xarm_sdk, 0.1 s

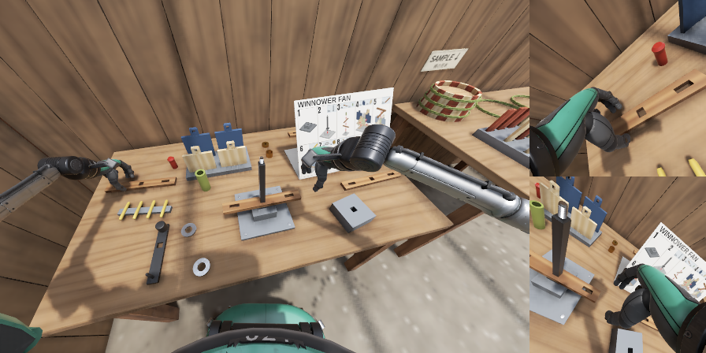R 468 -128 170, -1 6 -100, 97 23 1, 52, tips 15 13 124, 23 80 126, 7 80 126, -10 41 65, -22 39 59. L 558 544 34, 0 0 -100, -99 -17 0, 52, tips 15 -13 124, 24 -80 125, 6 -80 125, -10 -40 66, -21 -39 60. Base. Head 1 42. Camera 134 1 560, 66 1 -75, 2 -100 0
right.set_servo_cartesian([468.2, -128.2, 170.1, 179.7, -3.4, 103.6])
right.set_gripper_position(464)
right.move_thumb(14.9, 12.7, 124.5)
right.move_index(23.5, 79.7, 125.6)
right.move_middle(6.5, 80.4, 125.6)
right.move_ring(-9.7, 40.6, 65.4)
right.move_little(-21.5, 39.4, 59.2)
left.set_servo_cartesian([558.3, 543.8, 34.2, -179.9, -0.3, -80.5])
left.set_gripper_position(458)
left.move_thumb(15.1, -13.4, 124.3)
left.move_index(23.6, -79.9, 125.4)
left.move_middle(5.9, -80.2, 125.1)
left.move_ring(-9.8, -40.1, 66.0)
left.move_little(-21.3, -39.2, 59.5)
base.move(0.0, 0.0, 0.0)
head.move(0.9, 42.2)

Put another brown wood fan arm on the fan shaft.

right.move_thumb(15.0, 13.1, 124.5)
right.move_index(23.4, 79.9, 125.6)
right.move_middle(6.5, 79.6, 125.6)
right.move_ring(-9.7, 40.6, 65.0)
right.move_little(-21.3, 39.4, 59.0)
left.set_servo_cartesian([557.4, 543.9, 17.8, -179.8, -0.1, -80.4])
left.set_gripper_position(461)
left.move_thumb(15.3, -13.6, 124.3)
left.move_index(23.6, -79.6, 125.4)
left.move_middle(5.8, -79.7, 125.2)
left.move_ring(-10.3, -40.2, 66.1)
left.move_little(-20.6, -39.2, 59.6)
base.move(0.0, 0.1, 0.0)
